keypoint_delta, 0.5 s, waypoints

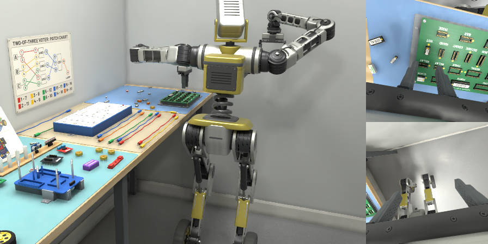R 483 270 2052, 1 100 0, 95 -1 -30, 110. L 21 468 2176, 1 100 0, -35 0 -94, 36. Base. Camera 536, 1 30 95, 100 -2 0

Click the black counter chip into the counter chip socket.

R500500500 L308505535500500497523500485 B500500500
